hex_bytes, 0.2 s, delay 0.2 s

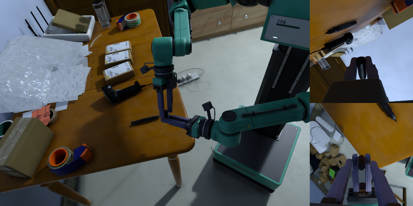R -58 594 431, -8 89 -45, 57 41 71, 38. L -62 619 419, -88 14 45, -46 -43 -77, 17. Camera 729, -13 77 62, 99 17 0

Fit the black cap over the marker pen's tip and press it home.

80A7FC7637FE8007F1862800800800800800800FEF
